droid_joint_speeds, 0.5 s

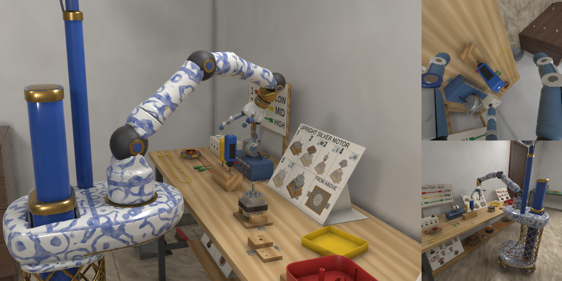R joints -15 44 -3 66 34 86 -109, 542 252 259, -32 48 -82, -31 76 57, 142, tips 0 -82 147, 71 41 147, -71 41 147. Torso joints 544. Base. Camera -176 -1250 656, 36 90 -25, 93 -37 0

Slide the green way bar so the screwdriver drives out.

[0.00, 0.07, 0.01, 0.00, 0.00, -0.07, -0.03, 0.10, 0.000, 0.024, 0.000, -0.021, -0.012, 0.000, 0.020, -0.012, 0.000, 0.000, 0.000, 0.000, 0.000]
